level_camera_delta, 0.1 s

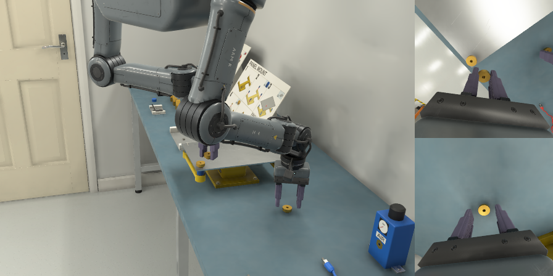R 250 674 1083, 0 100 0, -99 0 11, 50. L 16 553 1145, 0 100 0, 86 0 -51, 25. Base. Camera 708, 1 40 92, 100 -2 0

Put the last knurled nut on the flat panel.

R501515500500500500500 L494501513500450500475 B500500500
